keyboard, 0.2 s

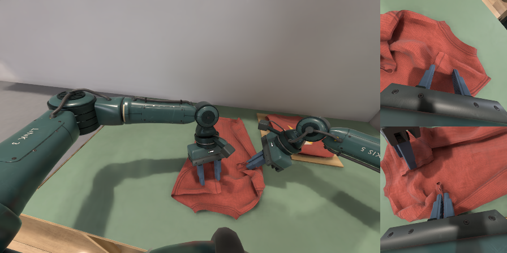R 204 426 322, -51 85 12, 21 -1 98, 4. L 62 429 273, 10 94 -33, -95 -1 -32, 42. Base. Head 11 39. Camera 457, 0 63 78, 100 0 0

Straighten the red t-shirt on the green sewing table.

R> f3 L> a1 f2 x7
